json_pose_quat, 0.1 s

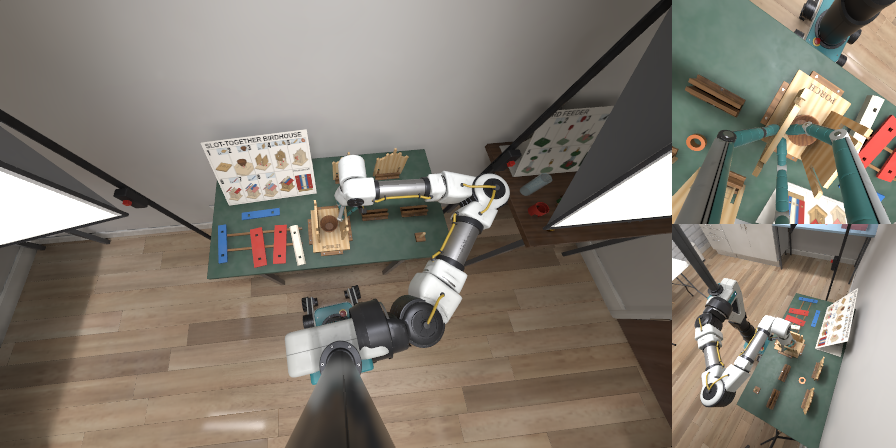R 462 -125 135, -1 6 -100, 10 99 6, 10, tips 0 -14 202, 9 2 198, -11 2 198. Base. Camera 107 -20 988, 35 -7 -93, -21 -98 0
{"arm": {"position": [0.462, -0.125, 0.135], "rotation": [0.008, -0.051, -0.998, -0.032], "gripper": 0.010, "thumb": [0.000, -0.014, 0.202], "index": [0.009, 0.002, 0.198], "middle": [-0.011, 0.002, 0.198]}, "base": [0.000, 0.000, 0.000]}

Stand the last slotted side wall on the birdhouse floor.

{"arm": {"position": [0.463, -0.117, 0.134], "rotation": [0.010, -0.051, -0.999, -0.001], "gripper": 0.011, "thumb": [0.000, 0.008, 0.195], "index": [0.007, -0.012, 0.194], "middle": [-0.008, -0.012, 0.194]}}
